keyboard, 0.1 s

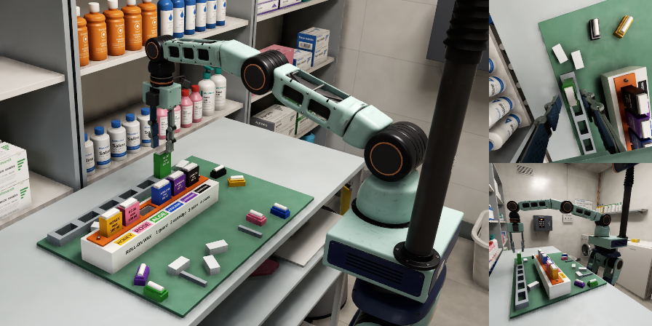R -196 707 1549, 1 100 0, 84 0 -54, 43. Base. Camera 847, 3 44 90, 100 -6 0

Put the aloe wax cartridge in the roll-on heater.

> d1 f10
